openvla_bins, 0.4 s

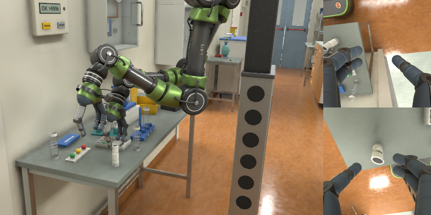R -179 126 1259, -2 96 29, 45 -25 86, 53, tips 0 -36 145, 12 34 146, -12 35 146. L -228 68 1053, -2 96 28, -52 23 -82, 50, tips 0 35 146, 12 -33 146, -12 -33 146. Base. Camera 593, 3 -96 -28

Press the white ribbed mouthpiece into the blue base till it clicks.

127 139 131 128 128 128 89 128 132 128 128 123 128 128 125 128 128 128 128 128 128 128 101 128 128 128 128 128 128 128 128 128 128 128 128
